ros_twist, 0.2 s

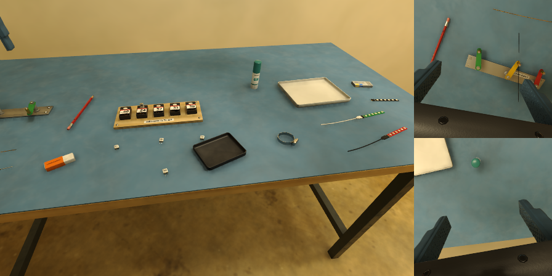R 844 -353 313, -1 1 -100, 3 100 1, 95. L 743 341 224, 0 0 -100, 0 100 0, 110. Camera 143 -21 406, 72 -18 -67, -25 -97 0

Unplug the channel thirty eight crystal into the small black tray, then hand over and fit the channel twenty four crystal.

right_twist: {linear: {x: -0.046, y: 0.139, z: -0.065}, angular: {x: 0.14, y: 0.13, z: -0.55}}
right_gripper: {position: 0.095}
left_twist: {linear: {x: 0.000, y: 0.002, z: 0.002}, angular: {x: 0.00, y: 0.00, z: 0.00}}
left_gripper: {position: 0.110}
